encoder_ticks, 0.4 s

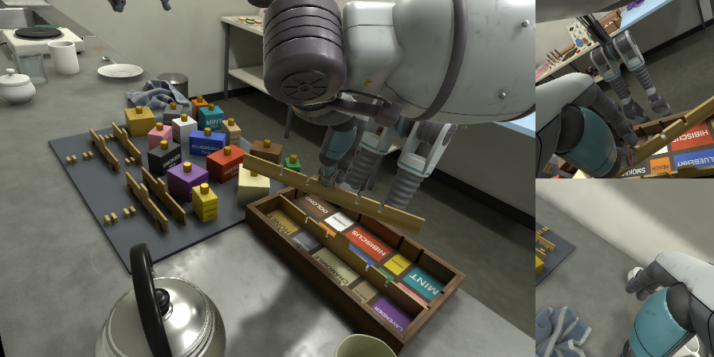R joints 19 68 12 108 66 -79 13, 591 -572 1163, 0 0 -100, 100 0 0, 119, tips 21 -14 152, 30 130 154, 6 130 155. L joints 90 39 -87 78 119 -108 -119, 633 215 1047, -9 -4 -100, 95 30 -10, 0, tips 22 -47 153, 33 -67 154, 9 -67 154. Torso joints 554. Base. Camera 1029 478 1339, -57 -59 -56, -76 64 10
2260,2824,2183,3282,2796,1144,2197,119,21,-14,152,30,130,154,6,130,155,3073,2493,1060,2935,3407,824,690,0,22,-47,153,33,-67,154,9,-67,154,554,0,0,2048

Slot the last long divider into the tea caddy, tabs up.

2261,2824,2182,3282,2795,1143,2197,119,21,-14,152,30,130,154,6,130,155,3162,2520,894,2997,3405,817,516,0,22,-55,150,33,-63,153,8,-64,153,554,0,0,2048
